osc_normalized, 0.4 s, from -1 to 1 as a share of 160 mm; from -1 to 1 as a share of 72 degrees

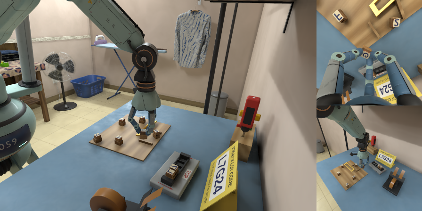R 517 189 98, 3 2 -100, 93 36 4, 13, tips 0 -26 147, 7 5 147, -8 6 148. Base. Camera 769 -322 442, -35 85 -40, 91 41 5

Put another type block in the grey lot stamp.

[0.176, -0.079, 0.000, -0.029, 0.002, 0.482, 1.00, 0.000, 0.000, 0.000, 0.000, 0.000, 0.000, 0.000, 0.000, 0.000, 0.000, 0.000, 0.000]
